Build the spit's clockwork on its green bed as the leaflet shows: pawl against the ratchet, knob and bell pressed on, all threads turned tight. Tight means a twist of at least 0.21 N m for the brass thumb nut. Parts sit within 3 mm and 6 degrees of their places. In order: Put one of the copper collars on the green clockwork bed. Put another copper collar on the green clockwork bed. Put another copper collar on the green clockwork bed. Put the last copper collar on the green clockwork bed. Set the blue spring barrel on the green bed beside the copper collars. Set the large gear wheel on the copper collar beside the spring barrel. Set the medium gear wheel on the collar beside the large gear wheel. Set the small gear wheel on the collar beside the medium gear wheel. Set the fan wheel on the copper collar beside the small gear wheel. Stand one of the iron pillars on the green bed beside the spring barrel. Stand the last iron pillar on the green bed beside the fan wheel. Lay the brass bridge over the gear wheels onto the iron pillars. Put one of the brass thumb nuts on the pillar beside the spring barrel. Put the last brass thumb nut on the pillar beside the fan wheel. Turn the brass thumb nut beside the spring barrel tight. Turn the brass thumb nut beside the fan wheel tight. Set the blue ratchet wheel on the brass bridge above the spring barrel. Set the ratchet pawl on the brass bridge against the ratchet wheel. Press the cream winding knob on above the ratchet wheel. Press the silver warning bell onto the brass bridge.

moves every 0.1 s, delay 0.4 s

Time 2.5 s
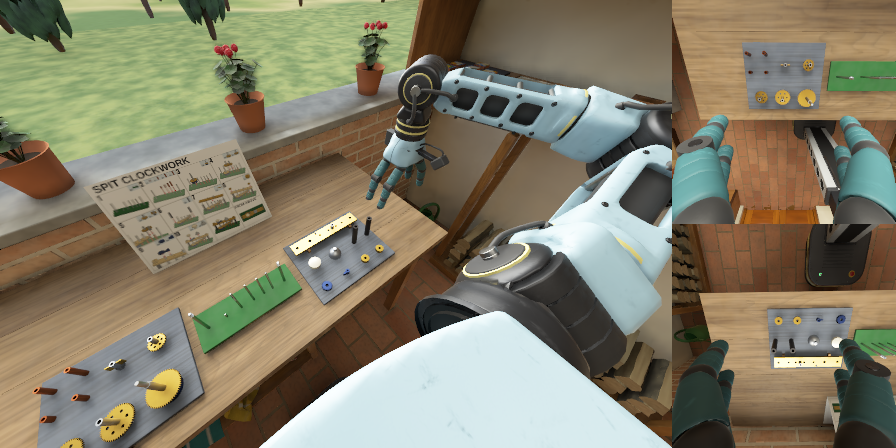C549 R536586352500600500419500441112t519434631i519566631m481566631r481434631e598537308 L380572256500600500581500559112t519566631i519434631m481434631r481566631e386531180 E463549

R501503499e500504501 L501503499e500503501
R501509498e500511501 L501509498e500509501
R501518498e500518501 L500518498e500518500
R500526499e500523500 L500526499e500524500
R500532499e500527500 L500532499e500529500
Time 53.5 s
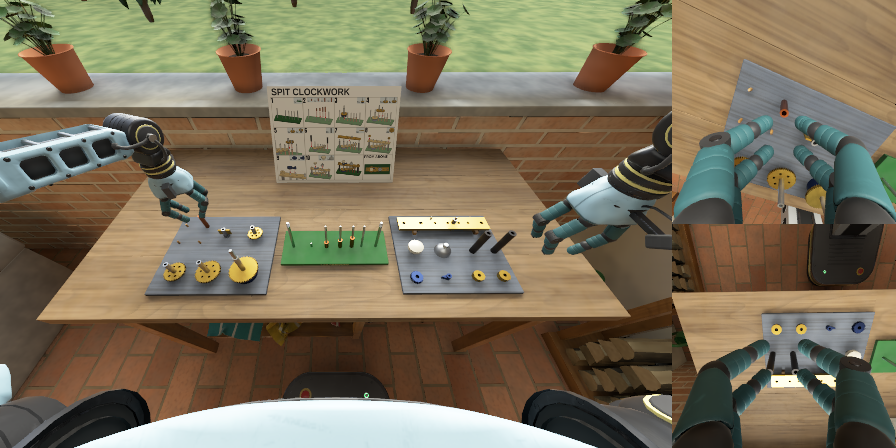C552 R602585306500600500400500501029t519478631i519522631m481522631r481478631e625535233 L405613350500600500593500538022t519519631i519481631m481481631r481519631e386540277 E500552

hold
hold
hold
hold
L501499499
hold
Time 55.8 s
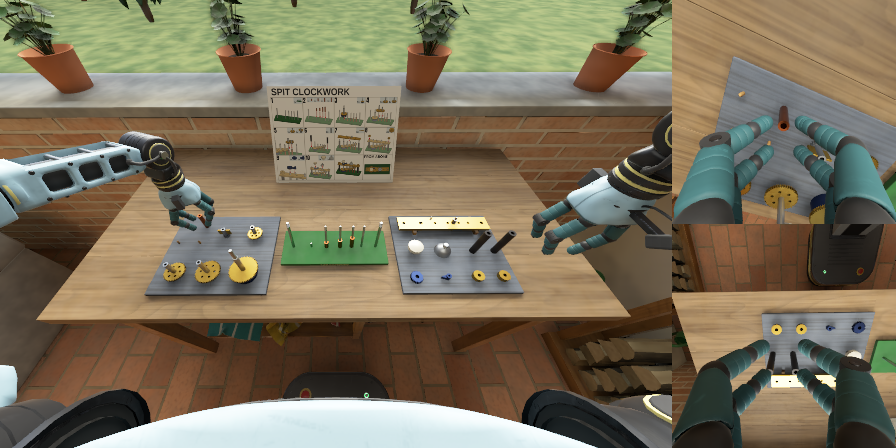C552 R602585306500600500400500501029t519478631i519522631m481522631r481478631e625535233 L405621350500600500593500538022t519519631i519481631m481481631r481519631e387543279 E500552

Li500504500m500504500
Lt500496500i500504500m500504500r500495500
Lt500496500i500504500m500504500r500495500
Li500504500m500504500r500495500
Lt500496500i500504500m500504500r500495500
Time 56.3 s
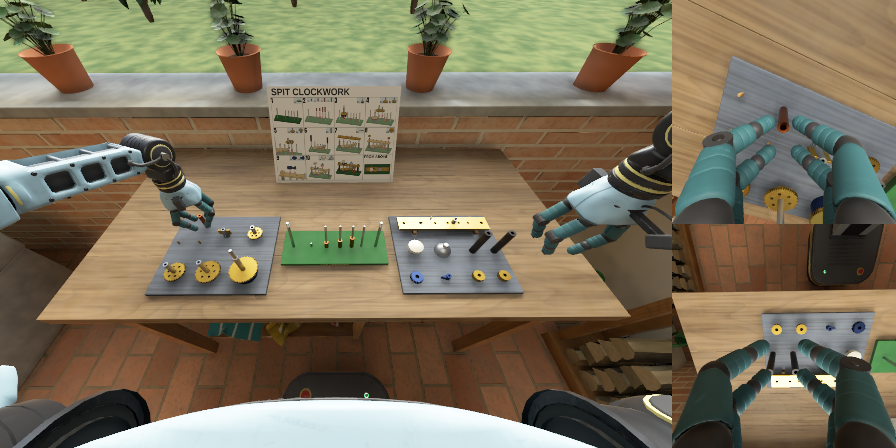C552 R602585306500600500400500501029t519478631i519522631m481522631r481478631e625535233 L405622350500600500593500538015t519515631i519484631m481484631r481515631e387544279 E500552

Lt500501500i500499500m500504500r500495500
Li500499500m500504500r500495500
Lm500504500
Lm500504500
Li500502499m500501499
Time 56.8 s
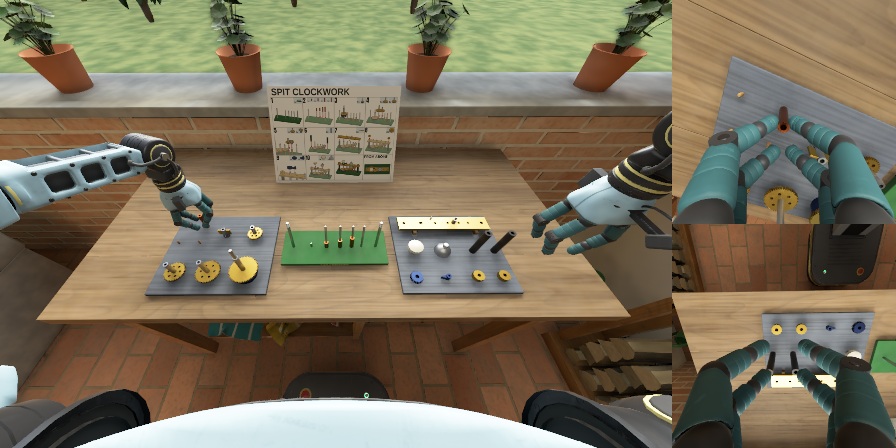C552 R602585306500600500400500501029t519478631i519522631m481522631r481478631e625535233 L405622350500600500593500538008t519512631i519487631m481489631r481509631e387544279 E500552

Lt500496499i500507498m500505498r500494497
Lt500496501i500505500m500504500r500498500
Lt500501500i500501500m500501500r500498499
Lt500498499i500505498m500505498r500494498
Lt500494497i500510495m500510495r500488494
Lt500492496i500512494m500513493r500486493
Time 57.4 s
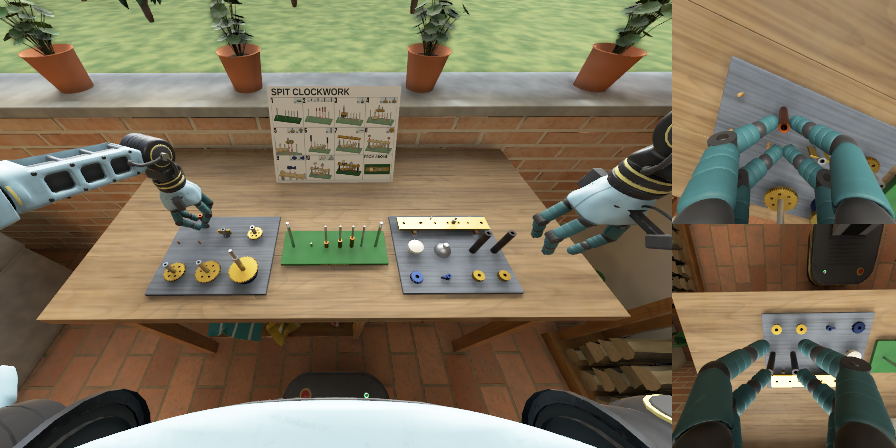C552 R602585306500600500400500501029t519478631i519522631m481522631r481478631e625535233 L405622350500600500593500538009t519513631i519487631m481492631r481506631e387544279 E500552

Li500511495
Lt500492497i500512495m500513494r500486493
hold
hold
L502487498
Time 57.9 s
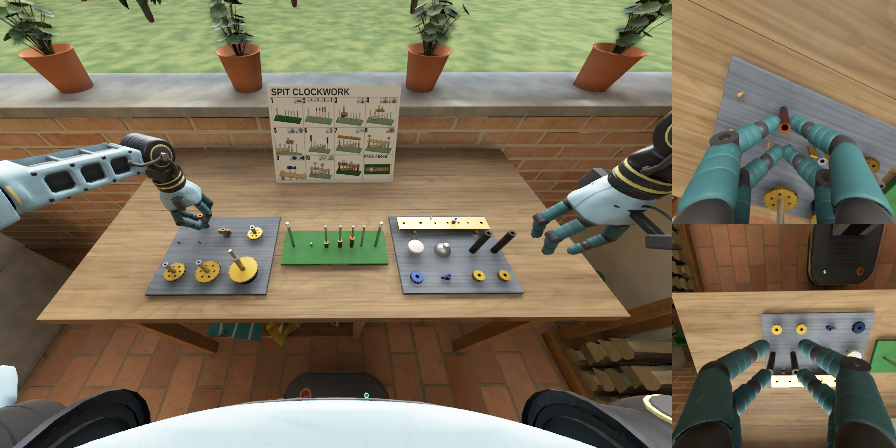C552 R602585306500600500400500501029t519478631i519522631m481522631r481478631e625535233 L405622350500600500593500538007t519512631i519489631m481493631r481505631e387544279 E500552

L506476498
L519467496500499500500
L534466493e504483501
L549471491500498500500
L560478490500497500500
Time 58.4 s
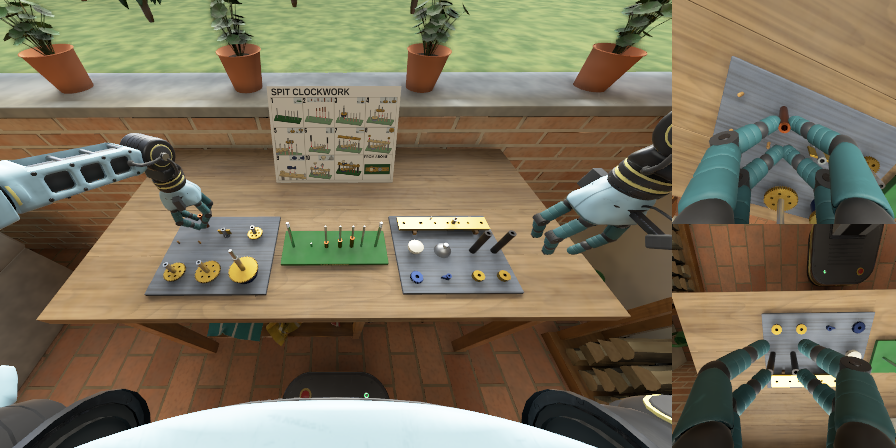C552 R602585306500600500400500501029t519478631i519522631m481522631r481478631e625535233 L405621350500600500593500538006t519511630i519489630m481493631r481504631e387543278 E500552

L566483488499497500500
L569485488499497500500
L570486488499497499500e524486520
L570486488500497499500
L569486488500497499500
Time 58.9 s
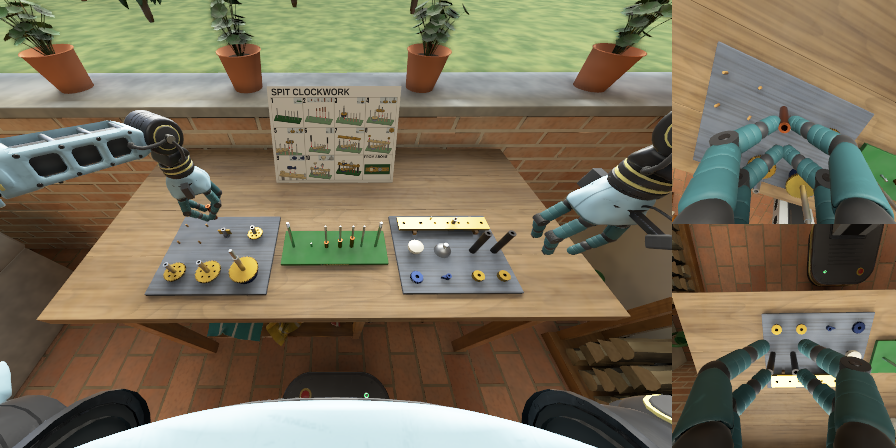C552 R602585306500600500400500501029t519478631i519522631m481522631r481478631e625535234 L417610348500600501592500539006t519511630i519489630m481493631r481504631e388538279 E500552

L570486487500497499500
L569486487500497499500
L569486488500497499500
L569486488500497499500e545489521
L569486488500497499500e548489519
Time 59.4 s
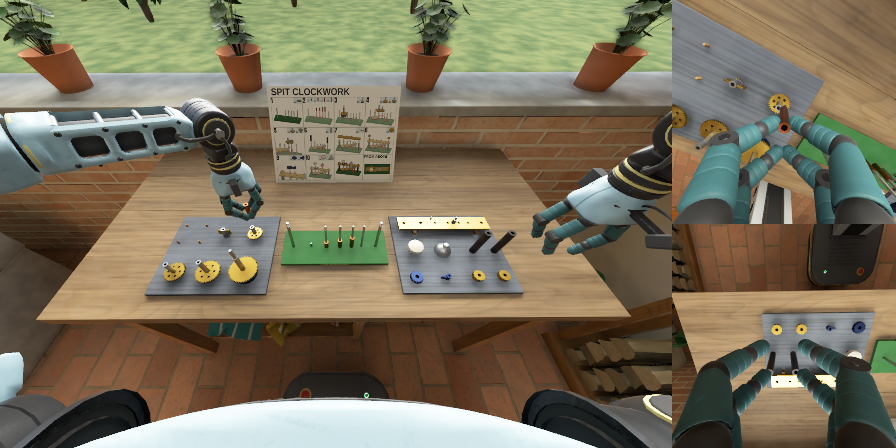C552 R602585306500600500400500501029t519478631i519522631m481522631r481478631e625535233 L448603343499600501590500543006t519511630i519489630m481493631r481504631e398532287 E500552

L569486488500497499500e551490516
L569486488500497499500
L568486488500497499500
L568486488500497499500
L567487488500497499500
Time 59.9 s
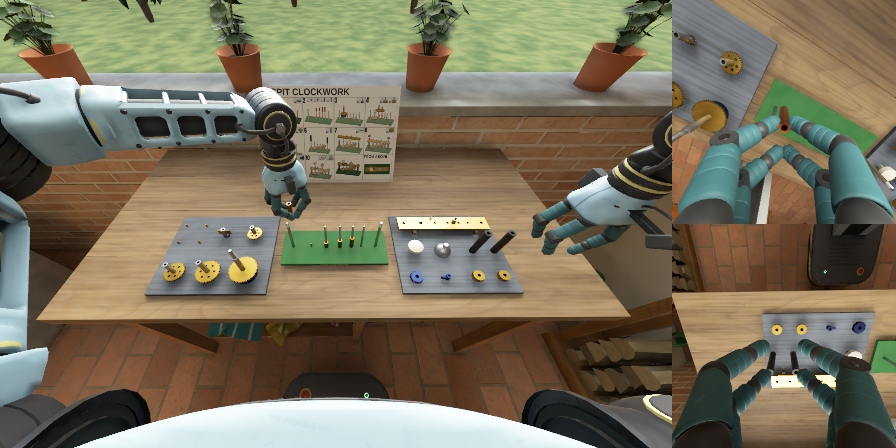C552 R602585306500600500400500501029t519478631i519522631m481522631r481478631e625535233 L474598338499600500588501547006t519511630i519489630m481493631r481504631e415527296 E500552

L563489488500497499500
L551496490
L536504493501498499500
L519510496
L508512498
